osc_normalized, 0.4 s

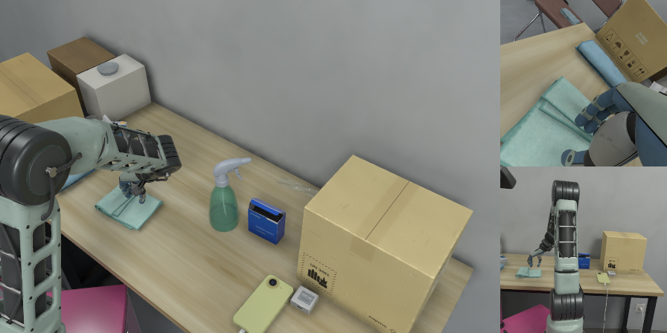R 418 396 60, -1 1 -100, -77 64 1, 29, tips 13 20 104, 18 61 105, 3 63 105, -10 60 102, -23 63 92. Camera 618 -476 976, 9 72 -69, 99 -12 0

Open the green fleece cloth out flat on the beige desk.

[0.027, -0.039, -0.252, 0.030, 0.026, 0.028, 0.30, 0.000, 0.009, -0.003, 0.000, -0.015, 0.000, 0.000, -0.020, 0.000, 0.000, 0.000, 0.000, 0.000, 0.000, 0.000]
